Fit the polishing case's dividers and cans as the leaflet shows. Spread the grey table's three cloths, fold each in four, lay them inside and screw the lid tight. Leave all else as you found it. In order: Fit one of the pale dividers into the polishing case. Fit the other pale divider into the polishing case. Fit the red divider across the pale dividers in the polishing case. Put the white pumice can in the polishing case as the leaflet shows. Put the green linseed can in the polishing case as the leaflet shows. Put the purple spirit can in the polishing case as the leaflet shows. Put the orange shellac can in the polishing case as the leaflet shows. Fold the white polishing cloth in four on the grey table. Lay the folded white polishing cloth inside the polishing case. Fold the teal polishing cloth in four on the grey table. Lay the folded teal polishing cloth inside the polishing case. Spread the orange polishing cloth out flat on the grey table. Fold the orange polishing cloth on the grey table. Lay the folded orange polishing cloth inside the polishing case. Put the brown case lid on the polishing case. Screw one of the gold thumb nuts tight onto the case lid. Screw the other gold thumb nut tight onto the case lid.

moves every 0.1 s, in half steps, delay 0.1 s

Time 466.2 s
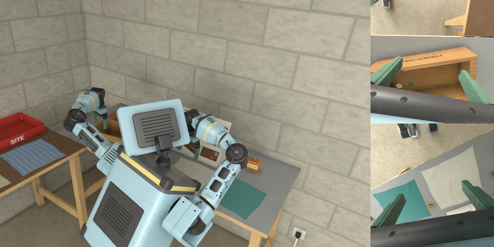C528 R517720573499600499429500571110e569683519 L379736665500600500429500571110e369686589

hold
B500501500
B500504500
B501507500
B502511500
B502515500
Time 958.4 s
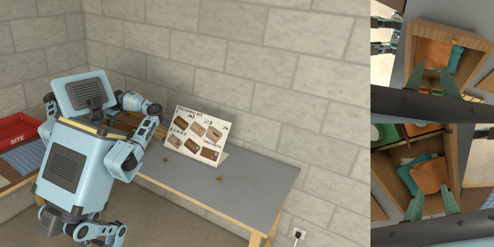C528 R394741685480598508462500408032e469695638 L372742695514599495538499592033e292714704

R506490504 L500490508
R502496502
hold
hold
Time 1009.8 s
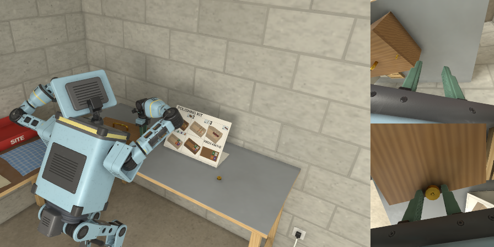C528 R446753672499600500541500591035e496689613 L327731718543587524451500587039e253728667

R500500500502434500500
R500500500502408500500
R500502500500398500500e508522508
R500500500500396498500
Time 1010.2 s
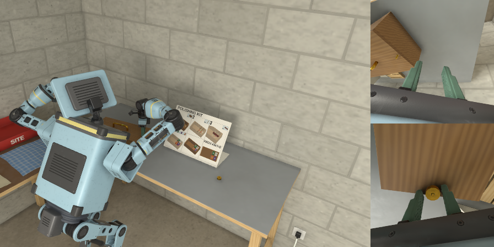C528 R446753673499600500480499598035e497693614 L327731718543587524451500587039e253728667

R500500500500398498500
R500500500500398498500
R500500500500398500500e506520506
R500500500500396500500
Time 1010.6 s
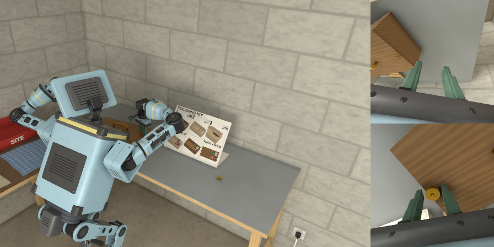C528 R445753673499600500417499556035e499698616 L327731718543587524451500587039e253728667

R500500500500396498500
R500502500500396500500e504522508
R500500502500398500500
R500500500500398500500e504516504
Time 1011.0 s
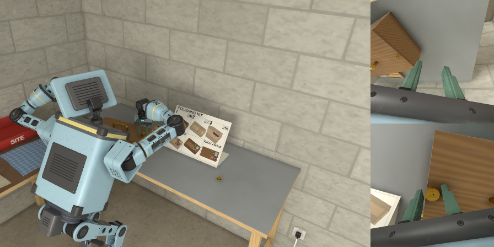C528 R446753673499600500404499471035e500703617 L327731718543587524451500587039e253728667

R500500500500396498500
R500500500502396498500
R500502500500398500500e502514504
R500500500500398500500
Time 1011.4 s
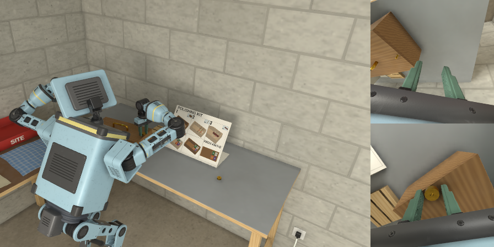C528 R446753673499600500453499412035e501707618 L327731718543587524451500587039e252728667

R500500500500396498500
R500500500502396498500
R500500500500398500500e502516504
R500500500500398500500
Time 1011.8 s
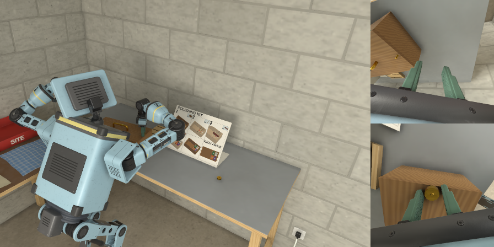C528 R446753673499600500519500402035e501711619 L327731718543587524451500587039e252728667

R500500500500398498500e502512502
R500500500500396498500
R498498500500396500500
R500500500500398500500e498512506
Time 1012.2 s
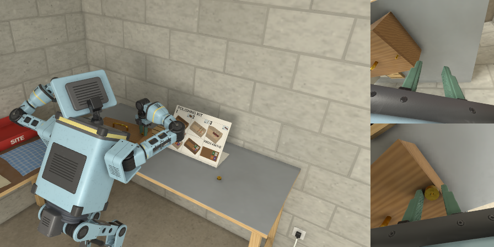C528 R445753672499600500583501444035e501714621 L327731718543587524451500587039e253728667

R500502500502398500500
R500502500502398500500e500494498
R502500500500396498500e500486496
R500498500500420498500
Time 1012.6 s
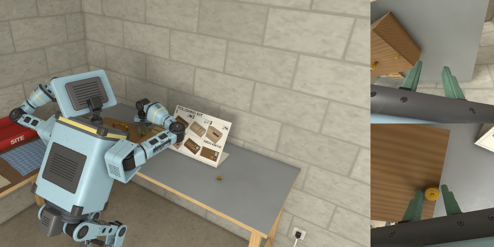C528 R446753673499600500598501519035e501714620 L327731718543587524451500587039e252728667

R498502500500462500500
R500500500
hold
R500500500500502500465
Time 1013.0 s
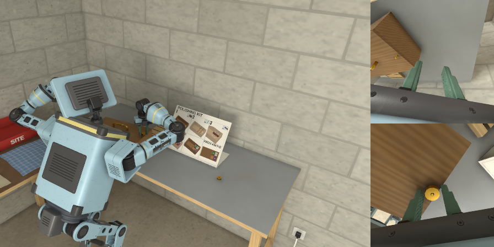C528 R446753673499600500593501536035e501715621 L327731718543587524451500587039e252728666

hold
R500500500500500500500
hold
hold
hold
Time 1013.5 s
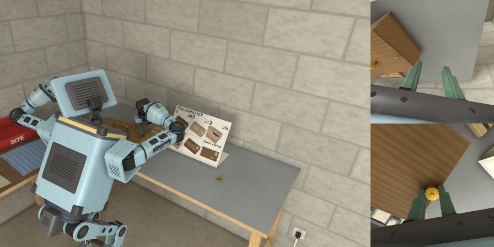C528 R446753673499600500594501535024e501715621 L327731718543587524451500587039e252728666

hold
hold
R500502500
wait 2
R500502500500536500500e500488496
R500502500500570500500
R500502500500584502500
R500502500500584502500
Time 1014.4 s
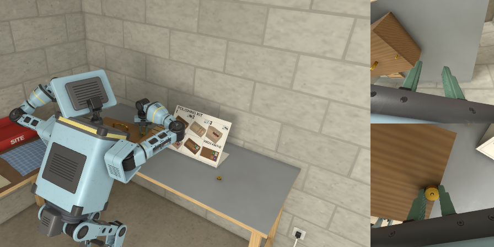C528 R445753673499600500599501486024e501713620 L327731718543587524451500587039e252728667

R500502500500584502500e500484494
R500502500500584502500
R500502500500586502500
R500502500500584502500
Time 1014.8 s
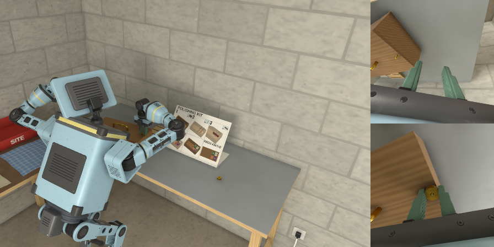C528 R445753673500600500576500436024e501710619 L327731718543587524451500587039e253728667

R500502500500584502500e500486494
R500502500500584502500
R500502500500584502500
R500502500500584502500e502488492
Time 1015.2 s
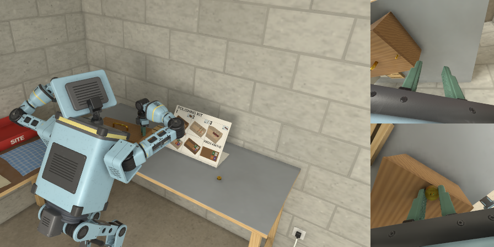C528 R445753673500600500523500403024e501707619 L327731718543587524451500587039e253728667

R500502500500584502500
R500502500500584502500e500484492
R500500500500584502500
R500500498500584502500
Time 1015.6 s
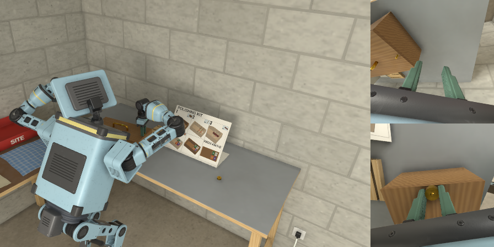C528 R445753673499600500460500408024e500703617 L327731718543587524451500587039e253728667

R500500498500582502500e498482492
R500500498500578502500
R500500498500548500500
R500500498500516500500
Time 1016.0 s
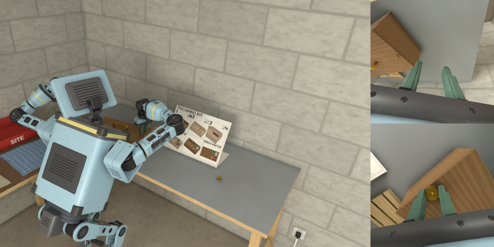C528 R445753673499600500420499441024e500700616 L327731718543587524451500587039e253728667

hold
hold
R500500498500524500500
R500500498500548500500
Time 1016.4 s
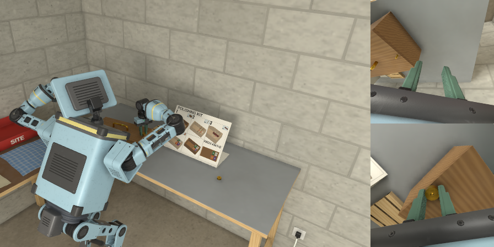C528 R445753673499600500412499453024e500700616 L327731718543587524451500587039e253728667

R500500498500554500500
R500500498500556502500e496486496
R500500498500558502500
R500500498500556502500
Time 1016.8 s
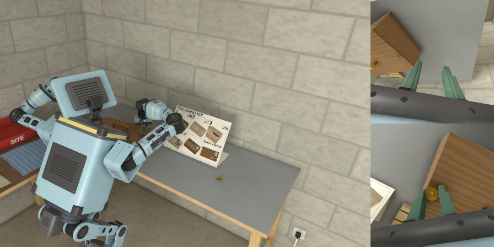C528 R445753673499600501401499489024e499697616 L327731718543587524451500587039e253728667

R500500498500556502500
R500500498500554502500e494484496
R500500498500534500500
hold
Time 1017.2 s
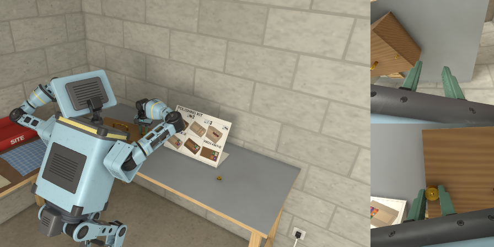C528 R446753673499600501403499524024e498695615 L327731718543587524451500587039e253728667

hold
R500500498498516502500
R500500498498530502500
R500500498500536500500
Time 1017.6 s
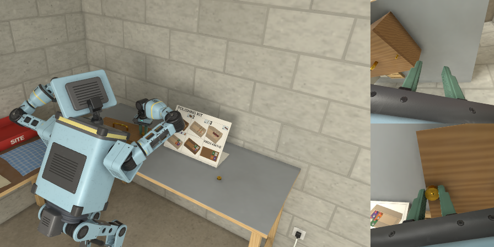C528 R446753673499600500406499534024e498695615 L327731718543587524451500587039e253728667

R500500498500536500500
R500500498500524500500
R500500500
hold
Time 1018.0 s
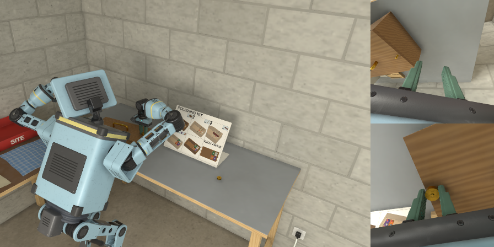C528 R445753673499600501412499548024e498694614 L327731718543587524451500587039e253728667

hold
R500500500500516500500
R500500500500532500500
R500500500500538500500
R500500500500534502500e494486496
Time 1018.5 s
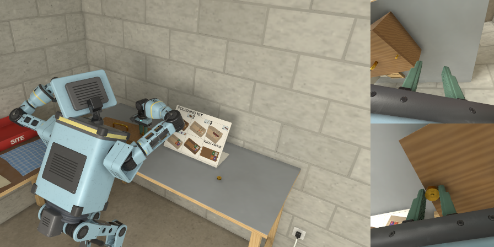C528 R445753673500600501420499560026e497693614 L327731718543587524451500587039e253728667

R500500500500522502500
hold
hold
R500500500500520500500
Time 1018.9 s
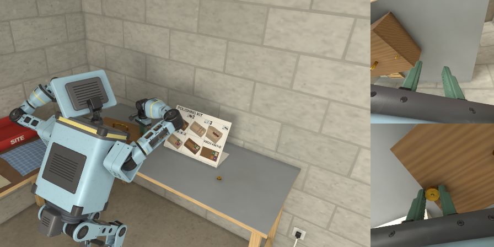C528 R445753673499600501428499570026e497691614 L327731718543587524451500587039e253728667

R500500500500542500500e502506502
R500500500500550500500
R502500500500548500500e502506502
R502500500500548500500
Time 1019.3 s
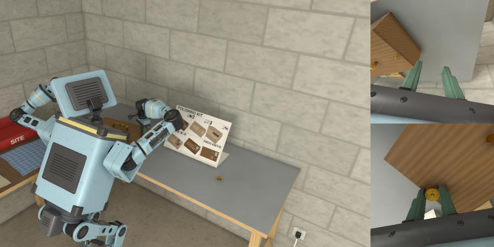C528 R445753673499600501451499587025e497692614 L327731718543587524451500587039e253728667

R500500500500548502500
R500500500500548502500
R500500500500548500500e502504502
R500500500500532500500
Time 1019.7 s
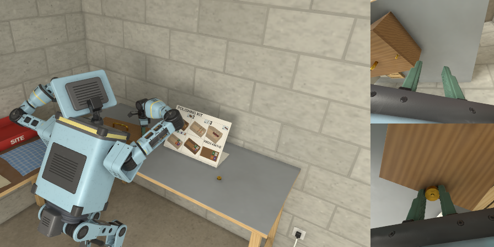C528 R445753673499600501484499599026e497692614 L327731718543587524451500587039e253728667

hold
hold
hold
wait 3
R500500500500502500510
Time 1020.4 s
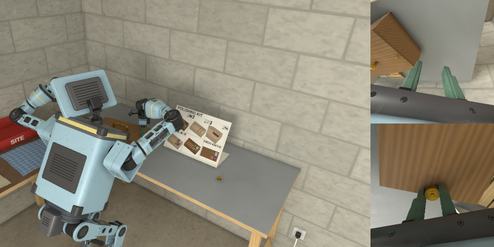C528 R445753673499600500493499600025e497692614 L327731718543587524451500587039e252728667

R500494498500502500506
R502486498500500500505
R506478496500496500500
R512474494500494500500
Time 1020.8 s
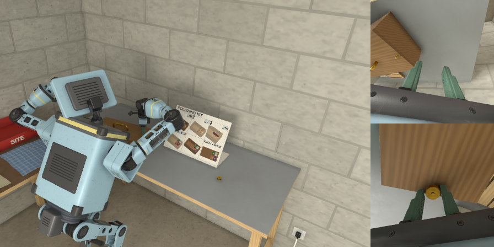C528 R446751672499600500493500600037e497692613 L327731718543587524451500587039e252728667

R524476487500486500500
R537480477500478500500
R549488469500470500500
R559496466500466498503
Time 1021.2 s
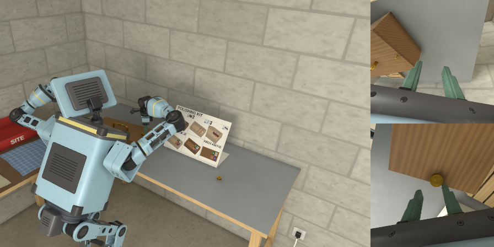C528 R452746669499600501480499598037e503693606 L327731718543587524451500587039e252728667

R563500464500464498500
R563500462500462500500
R561500464500462500500e532520445
R561500464498464498500e528518445
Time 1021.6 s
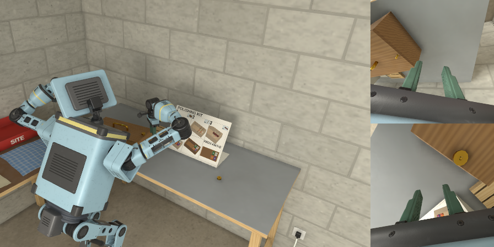C528 R466746660499600501453499588040e511698594 L327731718543587524451500587039e252728667

R561500464498464498500e523520449
R563500462500462500500e524524443
R563500462500462500500
R563500464500464498500
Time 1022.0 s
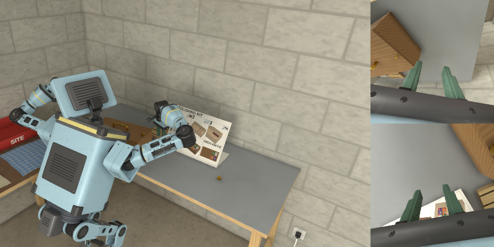C528 R481746651499600501428499569040e516703582 L327731718543587524451500587039e253728667

R561500464500464498500
R561500464498462500500
R563500464498462500500
R563500464500464500500
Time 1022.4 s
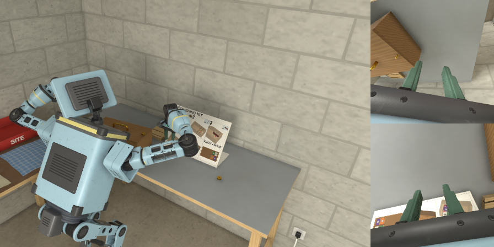C528 R493746644499600500413499549040e519709571 L327731718543587524451500587039e253728667

R563502462500464498500e503516450
R563504462500462498500
R565506462500462500500
R571514460500462500503
